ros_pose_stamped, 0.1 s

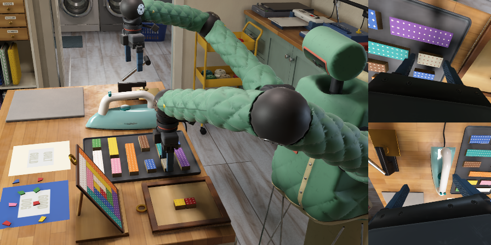R 527 -568 1135, 0 0 -100, 0 100 0, 110. L 566 -184 928, 0 0 -100, 23 97 0, 70. Camera 1068 863 1669, -42 -78 -46, -89 46 3
right_pose: {position: {x: 0.5274, y: -0.5678, z: 1.1349}, orientation: {x: 0.000, y: -1.000, z: -0.001, w: 0.001}}
right_gripper: {position: 0.1100}
left_pose: {position: {x: 0.5656, y: -0.1838, z: 0.9277}, orientation: {x: -0.114, y: -0.994, z: 0.001, w: 0.000}}
left_gripper: {position: 0.0704}

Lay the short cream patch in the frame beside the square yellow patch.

right_pose: {position: {x: 0.5273, y: -0.5680, z: 1.1349}, orientation: {x: 0.000, y: -1.000, z: -0.001, w: 0.001}}
left_pose: {position: {x: 0.5657, y: -0.1839, z: 0.9274}, orientation: {x: -0.114, y: -0.994, z: 0.001, w: 0.000}}
left_gripper: {position: 0.0504}
